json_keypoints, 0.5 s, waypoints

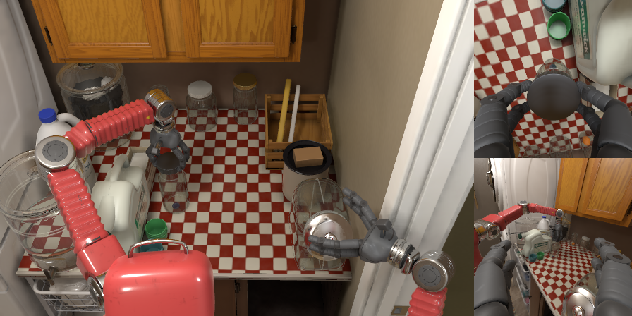R 480 -9 449, -21 98 -7, 97 21 15, 126, tips 18 -74 147, 18 74 147, -18 74 147, -18 -74 147. L 413 591 220, 0 0 -100, -56 83 0, 64, tips 19 41 146, 18 -39 146, -18 -39 146, -18 42 146. Camera -110 -407 1343, 44 55 -71, 77 -64 -2
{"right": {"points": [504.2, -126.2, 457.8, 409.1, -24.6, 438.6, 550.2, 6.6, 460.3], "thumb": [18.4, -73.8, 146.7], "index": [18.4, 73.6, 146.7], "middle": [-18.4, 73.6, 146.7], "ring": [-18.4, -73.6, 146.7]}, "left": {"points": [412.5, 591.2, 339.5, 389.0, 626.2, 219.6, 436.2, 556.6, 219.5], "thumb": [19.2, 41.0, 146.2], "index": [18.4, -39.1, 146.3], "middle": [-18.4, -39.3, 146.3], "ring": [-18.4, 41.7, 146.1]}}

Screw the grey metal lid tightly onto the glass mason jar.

{"right": {"points": [504.2, -126.2, 457.7, 409.0, -24.6, 438.5, 550.1, 6.6, 460.3]}, "left": {"points": [412.2, 591.7, 324.0, 392.7, 620.8, 204.0, 431.9, 563.1, 203.9], "thumb": [18.5, 2.7, 134.6], "index": [19.4, 13.9, 123.3], "middle": [-17.4, 13.7, 123.3], "ring": [-17.4, -11.3, 125.1]}}
